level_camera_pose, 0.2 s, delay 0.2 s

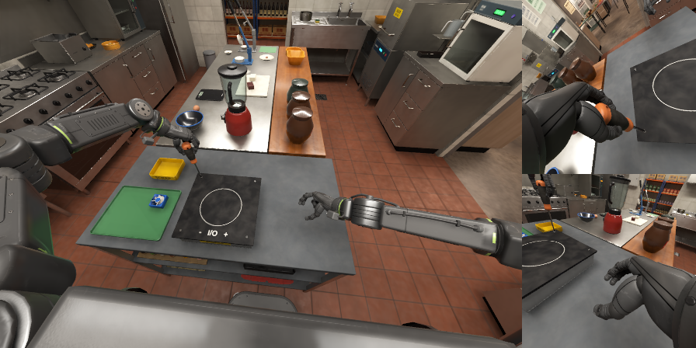R 152 547 276, -52 85 -8, -15 -1 99, 44, tips 12 11 104, 20 67 105, 5 68 105, -8 34 55, -18 33 50. L -274 469 483, -2 100 -1, -92 -2 -40, 26, tips 12 -18 105, 20 -57 106, 6 -57 105, -9 -36 47, -18 -35 43. Base. Head 6 52. Camera 721, 0 78 62, 100 0 0
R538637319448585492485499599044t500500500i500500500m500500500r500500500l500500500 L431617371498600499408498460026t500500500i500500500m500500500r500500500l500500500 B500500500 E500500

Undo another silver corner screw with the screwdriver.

L432618370500600499466499406011t503479495i499510497m499510496r500501500
